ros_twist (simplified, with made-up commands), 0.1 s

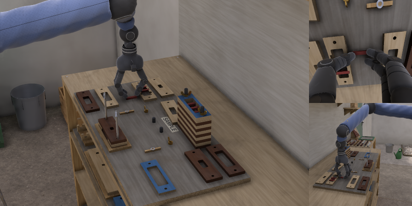R 776 147 47, -2 1 -100, -99 17 2, 28, tips 0 -27 177, 15 26 178, -15 23 178. Base. Camera 200 -1721 1025, 30 83 -47, 93 -36 -3

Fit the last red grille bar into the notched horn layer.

twist: {linear: {x: 0.000, y: 0.000, z: 0.000}, angular: {x: 0.00, y: 0.00, z: 0.00}}
gripper: {position: 0.034}
thumb: {thumb_x: 0.000, thumb_y: 0.000, thumb_z: 0.000}
index: {index_x: 0.000, index_y: 0.000, index_z: 0.000}
middle: {middle_x: 0.000, middle_y: 0.000, middle_z: 0.000}
cmd_vel: {linear: {x: 0.000, y: 0.000}, angular: {z: 0.00}}
